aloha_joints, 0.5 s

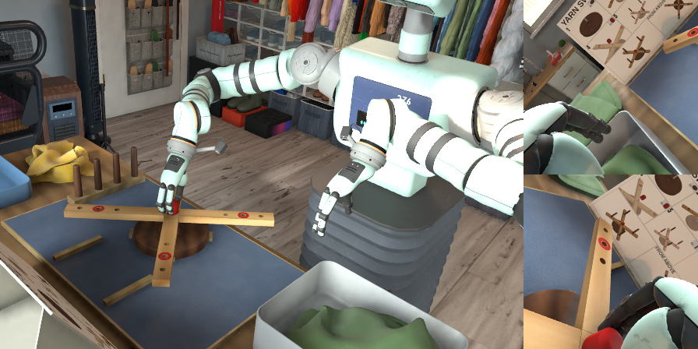R joints 30 68 -27 118 74 -74 49, 478 -275 95, -1 -1 -100, 94 34 -1, 22, tips 10 19 104, 16 53 105, 3 55 104. L joints 83 50 -65 138 99 -127 144, 394 77 204, 0 -1 -100, -100 1 0, 81, tips 13 10 103, 18 -89 104, 3 -90 105. Torso joints 236. Base. Camera 1075 446 678, -69 -56 -46, -66 74 9
[1.452, 0.868, -1.133, 2.403, 1.720, -2.211, 2.515, 1.00, 0.013, 0.010, 0.103, 0.018, -0.089, 0.104, 0.003, -0.090, 0.105, 0.520, 1.178, -0.471, 2.062, 1.289, -1.287, 0.851, 0.27, 0.010, 0.019, 0.104, 0.016, 0.053, 0.105, 0.003, 0.055, 0.104, 0.236, 0.000, 0.000, 0.000]

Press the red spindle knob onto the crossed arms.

[1.458, 0.868, -1.136, 2.409, 1.725, -2.215, 2.525, 1.00, 0.013, 0.010, 0.103, 0.018, -0.089, 0.104, 0.003, -0.090, 0.105, 0.522, 1.193, -0.465, 2.074, 1.304, -1.293, 0.860, 0.09, 0.015, 0.047, 0.095, 0.016, 0.035, 0.098, 0.004, 0.047, 0.102, 0.237, 0.000, 0.000, 0.000]
